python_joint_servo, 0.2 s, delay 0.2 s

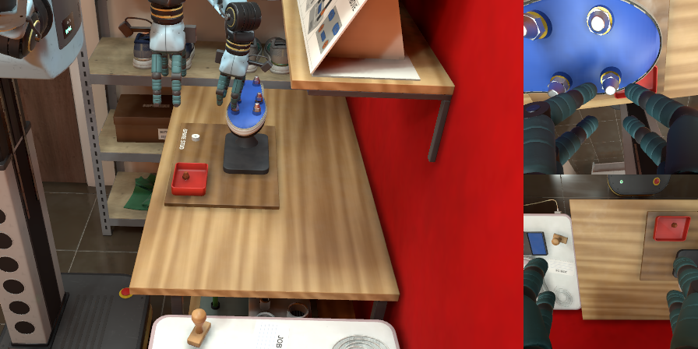R joints -18 137 32 128 -50 69 141, 360 -200 418, 0 0 -100, 0 100 0, 112, tips 19 -66 131, 19 66 131, -19 66 131, -19 -66 131. L joints 87 23 -99 85 -86 85 -39, 472 73 250, -14 3 -99, -18 -98 -1, 25, tips 18 20 131, 19 -20 131, -19 -20 131, -19 21 131. Torso joints 812. Base. Camera 496 -1264 940, 4 82 -57, 100 -2 5
right.servo_j([-0.312, 2.388, 0.560, 2.237, -0.873, 1.199, 2.465])
right.gripper.move(0.112)
right.move_thumb(0.019, -0.066, 0.131)
right.move_index(0.019, 0.066, 0.131)
right.move_middle(-0.019, 0.066, 0.131)
right.move_ring(-0.019, -0.066, 0.131)
left.servo_j([1.522, 0.402, -1.723, 1.475, -1.496, 1.489, -0.686])
left.gripper.move(0.025)
left.move_thumb(0.018, 0.020, 0.131)
left.move_index(0.019, -0.020, 0.131)
left.move_middle(-0.019, -0.020, 0.131)
left.move_ring(-0.019, 0.021, 0.131)
torso.move(0.812)
base.move(0.000, 0.000, 0.000)

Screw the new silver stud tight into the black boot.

right.servo_j([-0.313, 2.388, 0.559, 2.238, -0.875, 1.197, 2.466])
left.servo_j([1.520, 0.445, -1.723, 1.509, -1.468, 1.359, 0.294])
left.move_ring(-0.019, 0.020, 0.131)
